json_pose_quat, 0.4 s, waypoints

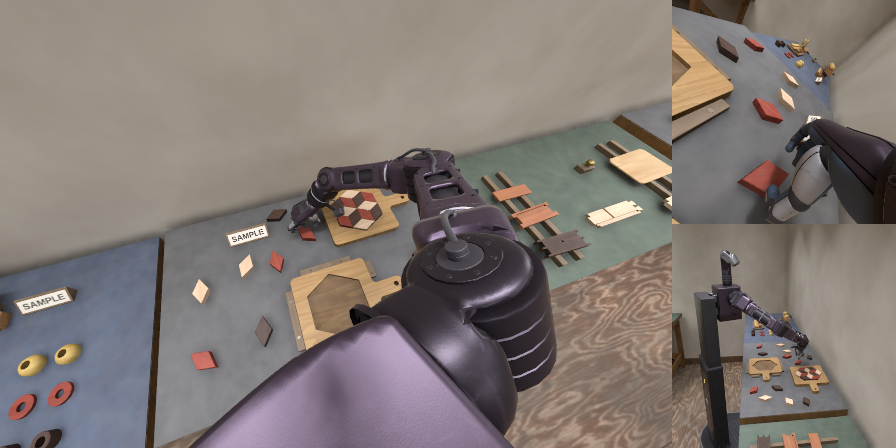R 470 -227 53, -1 1 -100, 34 94 0, 30, tips 13 10 95, 13 68 95, 5 37 62, -8 34 55, -18 33 50. Base. Head -40 57. Camera 105 -48 702, 41 -34 -84, -64 -77 0
{"arm": {"position": [0.470, -0.227, 0.053], "rotation": [0.004, -0.175, -0.985, -0.002], "gripper": 0.030, "thumb": [0.013, 0.010, 0.095], "index": [0.013, 0.068, 0.095], "middle": [0.005, 0.037, 0.062], "ring": [-0.008, 0.034, 0.055], "little": [-0.018, 0.033, 0.050]}, "base": [0.000, 0.000, 0.000], "head": [-0.698, 1.002]}

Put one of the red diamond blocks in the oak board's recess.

{"arm": {"position": [0.472, -0.227, 0.034], "rotation": [-0.001, -0.106, -0.994, -0.001], "gripper": 0.032, "thumb": [0.013, 0.008, 0.092], "index": [0.013, 0.071, 0.093], "ring": [-0.008, 0.034, 0.056], "little": [-0.017, 0.033, 0.050]}, "head": [-0.697, 1.001]}
